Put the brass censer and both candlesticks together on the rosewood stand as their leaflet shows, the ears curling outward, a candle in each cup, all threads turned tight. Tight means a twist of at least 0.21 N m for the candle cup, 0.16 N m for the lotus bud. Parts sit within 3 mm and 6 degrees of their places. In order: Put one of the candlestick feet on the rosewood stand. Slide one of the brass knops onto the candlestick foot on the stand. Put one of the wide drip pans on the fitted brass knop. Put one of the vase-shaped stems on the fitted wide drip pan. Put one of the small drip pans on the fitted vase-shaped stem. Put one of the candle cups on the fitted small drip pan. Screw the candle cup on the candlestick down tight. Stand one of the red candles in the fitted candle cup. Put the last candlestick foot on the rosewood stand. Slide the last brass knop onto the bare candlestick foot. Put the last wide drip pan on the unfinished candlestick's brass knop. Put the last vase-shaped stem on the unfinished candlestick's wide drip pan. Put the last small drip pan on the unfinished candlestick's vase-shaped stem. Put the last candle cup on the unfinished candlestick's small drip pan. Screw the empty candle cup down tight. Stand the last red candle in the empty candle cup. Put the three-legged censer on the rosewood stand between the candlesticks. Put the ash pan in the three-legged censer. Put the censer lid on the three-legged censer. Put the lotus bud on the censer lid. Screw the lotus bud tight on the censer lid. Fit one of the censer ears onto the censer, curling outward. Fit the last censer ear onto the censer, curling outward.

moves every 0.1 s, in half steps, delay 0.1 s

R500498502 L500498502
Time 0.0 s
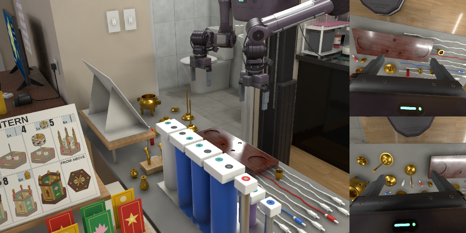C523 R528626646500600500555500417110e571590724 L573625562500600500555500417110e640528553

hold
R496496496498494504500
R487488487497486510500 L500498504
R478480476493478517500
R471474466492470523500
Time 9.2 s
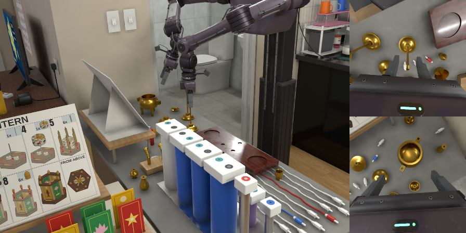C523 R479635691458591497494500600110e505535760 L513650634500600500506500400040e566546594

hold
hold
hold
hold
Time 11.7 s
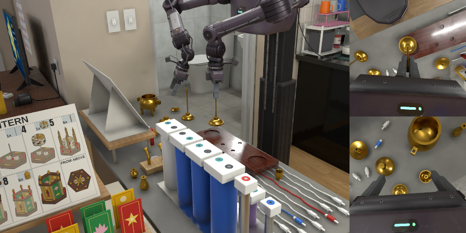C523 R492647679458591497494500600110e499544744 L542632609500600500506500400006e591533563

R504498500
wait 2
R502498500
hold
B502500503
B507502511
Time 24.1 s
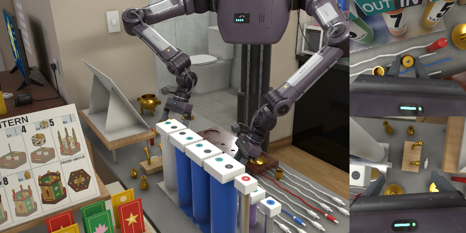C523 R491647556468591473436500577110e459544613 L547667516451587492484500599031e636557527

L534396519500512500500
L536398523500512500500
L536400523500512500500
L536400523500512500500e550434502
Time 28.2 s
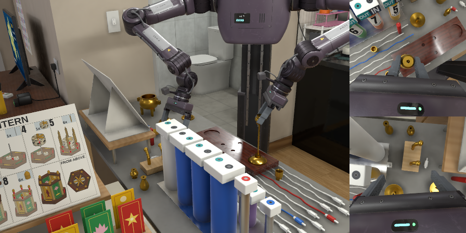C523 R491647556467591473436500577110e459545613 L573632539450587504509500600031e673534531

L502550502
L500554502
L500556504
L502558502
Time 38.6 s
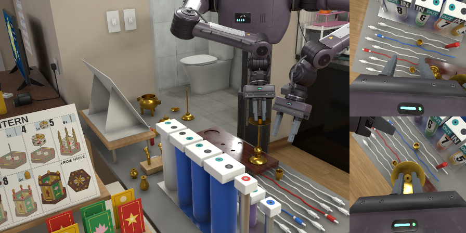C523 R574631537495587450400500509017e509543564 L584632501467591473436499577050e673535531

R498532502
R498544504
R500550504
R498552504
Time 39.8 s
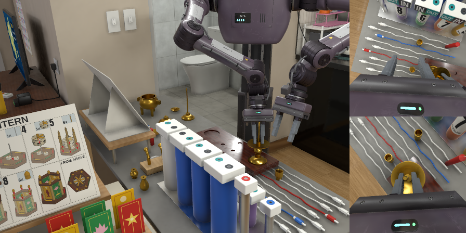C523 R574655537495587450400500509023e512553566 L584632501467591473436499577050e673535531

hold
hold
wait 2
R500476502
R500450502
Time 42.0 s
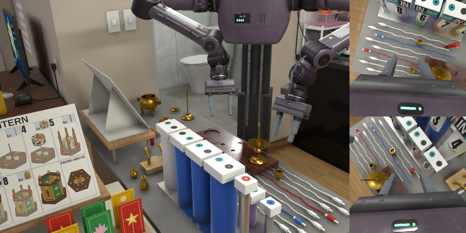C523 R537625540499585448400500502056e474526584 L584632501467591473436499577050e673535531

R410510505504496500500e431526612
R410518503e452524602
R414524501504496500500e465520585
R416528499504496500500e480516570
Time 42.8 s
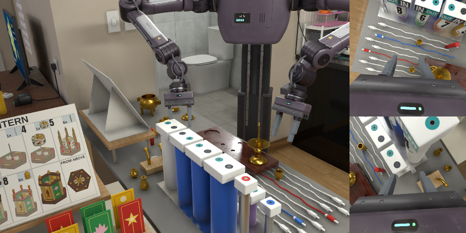C523 R499636538502589454400500497056e456532619 L583632501467591473436500577050e673535531

R425542488504494502500
R426542484504494502500
R428542478504496500500
R429538472502496500500
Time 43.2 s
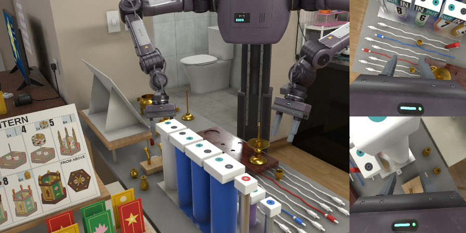C523 R482645535503590458400500492056e456534620 L583632501467591473436500577050e673535531

R437536465500494500500
R446532454496492500500
R461528443492492501500
R473524434490494501500
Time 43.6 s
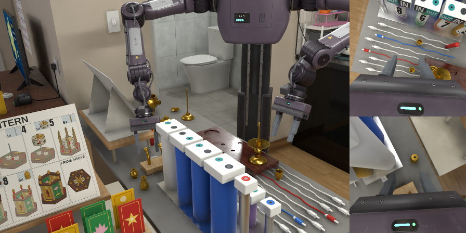C523 R468654525506590457401500487056e458538612 L583632501467591473436500577050e673535531

R483526437490494499500
R490530447492496499500
R493534466494498500500
R497532482
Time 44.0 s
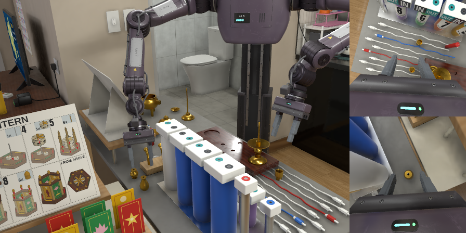C523 R464661512509587452401501483056e464546602 L583632501467591473436500577050e673535531

R500520494498500500500
hold
hold
hold
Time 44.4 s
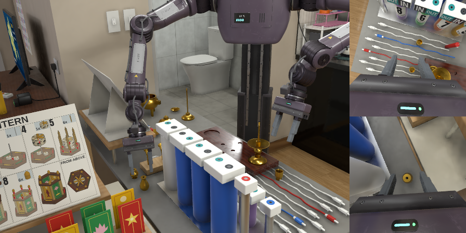C523 R464665510509587451401500483056e467550599 L583632501467591473436500577050e673535531

hold
hold
hold
R502496500
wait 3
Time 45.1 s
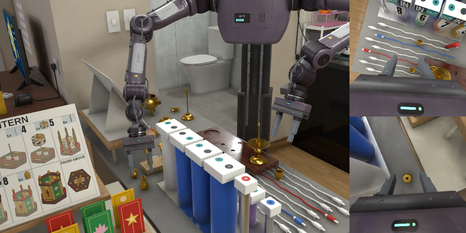C523 R464664510509587451401500483056e467550599 L583632501467591473436500577050e673535531

R502504504
R504510504
R506512504
R504510504
R502518504
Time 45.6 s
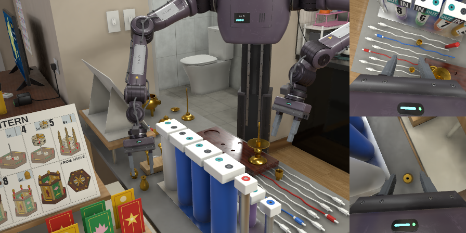C523 R465666510509586451401500483056e468552598 L583632501467591473436500577050e673535531

R502526504
R502538502
R502546502
R502540502
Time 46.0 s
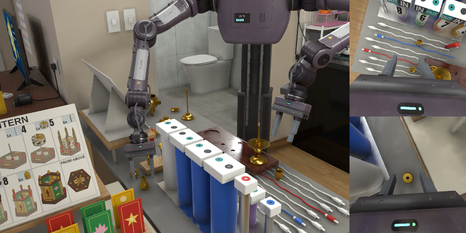C523 R465673510509587451401500483056e471557597 L583632501467591473436500577050e673535531

R502526502500500502460
R500514504500500502460
R500504504500500500460
hold
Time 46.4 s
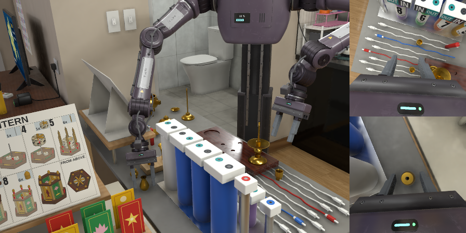C523 R465680510508587451401500483056e476563595 L583632501467591473436500577050e673535531

R500498502
R500498502500500500460
R502498502500500500466
hold
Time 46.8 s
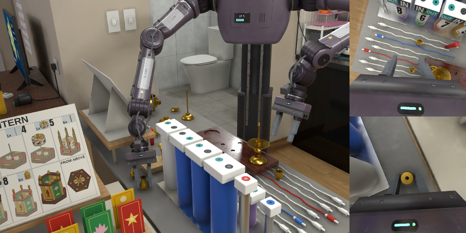C523 R465680510509587451401500483033e476563594 L583632501467591473436500577050e673535531

hold
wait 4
R502476504
R502450506
R501420512498498500500e451432520
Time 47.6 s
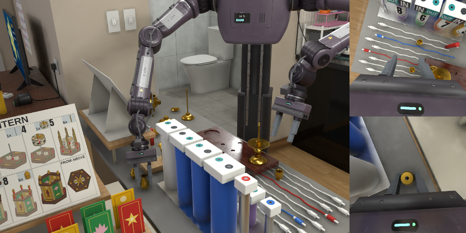C523 R465677511509587451401500483033e475561595 L583632501467591473436500577050e673535531

R506402526e444418533
R509394537500496500500e446422551
R512396545500494500500e455430560
R514398547500494500500
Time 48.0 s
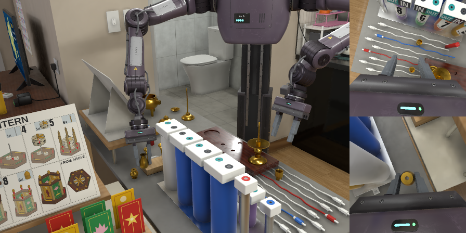C523 R466657517509587451402500481033e463544604 L583632501467591473436500577050e673535531

R516400547500494500500
R526406550500494498500
R538410551500494498500e484474580
R556422552500494500500
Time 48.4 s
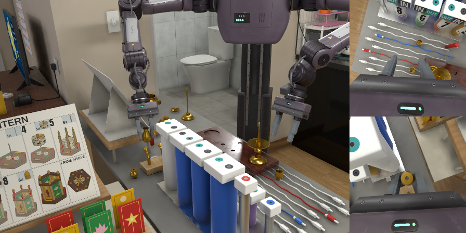C523 R471636528512586451403500477033e455532621 L583632501467591473436500577050e673535531

R572434550500492500500
R588454545500492500500
R600470540500494500500
R605486536500494500500
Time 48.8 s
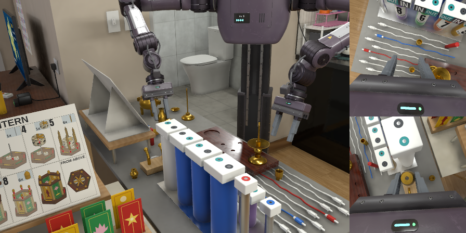C523 R487624538514586452404500472033e454529635 L583632501467591473436500577050e673535531

R605494534500494500500
R607496534500494500500
R607496532500496498500e504502454
R607498532500496498500
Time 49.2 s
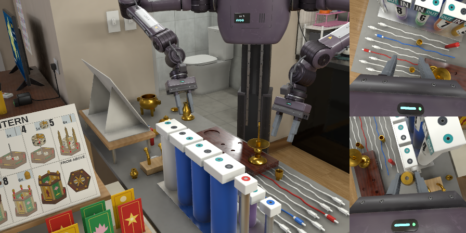C523 R510623546516587452405500468033e454530632 L583632501467591473436500577050e673535531

R605498534500494500500
R607498536500494500500
R605496532500494500500
R603498530500494500500
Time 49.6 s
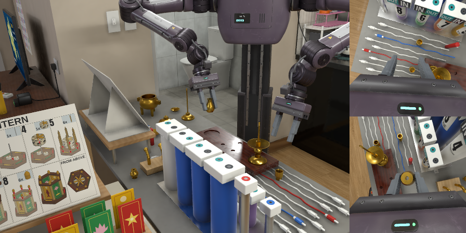C523 R533623553518586453406500465033e456532618 L583632501467591473436500577050e673535531

R600498526500494500500e544520394
R595498508e557520387
R587498489500496500500e566522396
R580498468500494500500e569518412
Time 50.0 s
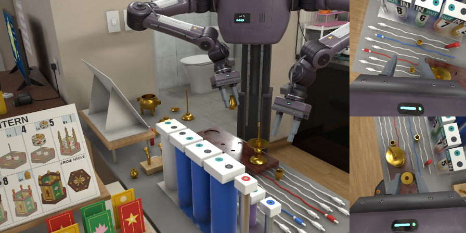C523 R555623556519587454408500461033e466537595 L583632501467591473436500577050e673535531

R571496454e566512426
R557498455500496498500e554506449
R543502464e540506469
R524512478
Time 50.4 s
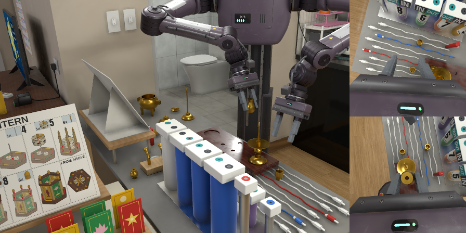C523 R569623546521587455409500458033e480540579 L584632501467591473436499577050e673535531

R511520491
R502516498
hold
hold
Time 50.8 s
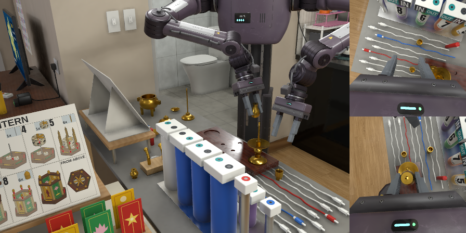C523 R572627543521586455409500458033e484543577 L583632501467591473436500577050e673535531

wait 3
R498498504
hold
R498498504
hold
hold
R502500500
R505502494
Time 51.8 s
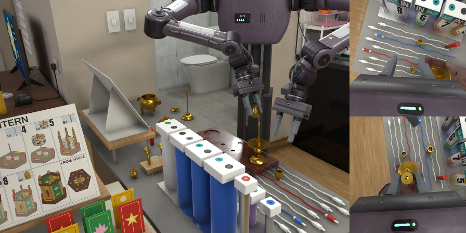C523 R572627543521587455409500458033e483543577 L584632501467591473436499577050e673535531

R511504483
R514504475
R513504481
R507504489
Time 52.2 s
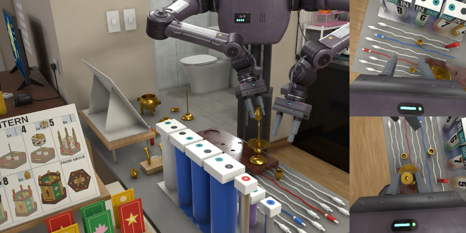C523 R574628540521587455409500458033e486544575 L583632501467591473436499577050e673535531

R502506496
R500508502
R498508504
R498508504
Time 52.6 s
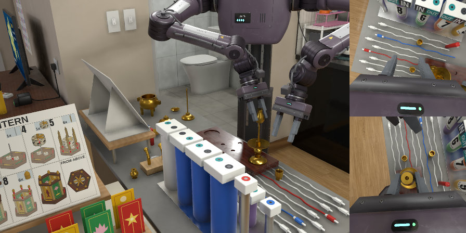C523 R575630538521587455409500458033e488545574 L584632501467591473436499577050e673535531

hold
hold
hold
R498514504
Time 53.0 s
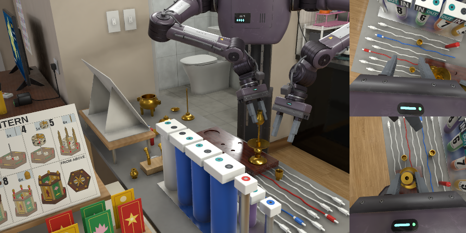C523 R575632538521587455409500458033e488546575 L583632501467591473436499577050e673535531

R498534504500500502500
R500546502
R500552504
R498552504
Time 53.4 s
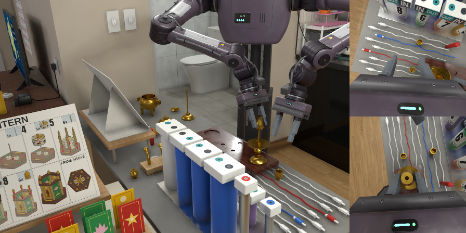C523 R575638538520587455409499458033e489549575 L583632501467591473436499577050e673535531

R498548504
R500536504
R500522504498500500519
R498508504
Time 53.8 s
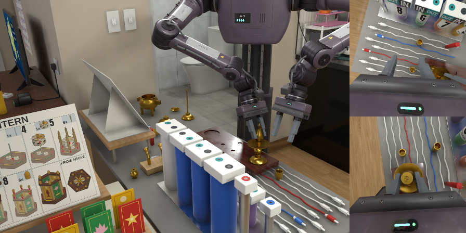C523 R575649538520587455409500458033e491553575 L583632501467591473436499577050e673535531

hold
hold
hold
hold
